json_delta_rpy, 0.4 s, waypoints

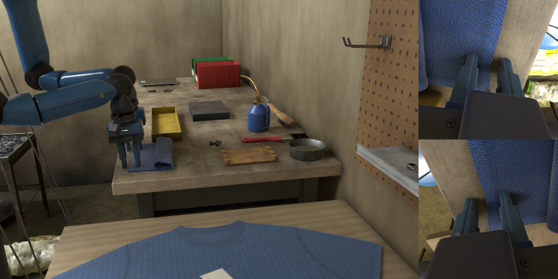R 392 -88 14, 5 0 -100, 100 -3 5, 28. L 395 51 14, 6 -1 -100, -100 4 -6, 26. Base. Camera 481 -1161 450, 12 93 -33, 99 -14 -3

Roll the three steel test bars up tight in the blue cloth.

{"right": {"position": {"x": 9.2, "y": -0.7, "z": -3.4}, "rotation": {"roll": -0.1, "pitch": 0.5, "yaw": 0.0}, "grip": 0.07}, "left": {"position": {"x": 8.9, "y": -0.5, "z": -2.1}, "rotation": {"roll": 0.4, "pitch": 0.5, "yaw": 0.0}, "grip": 0.07}}
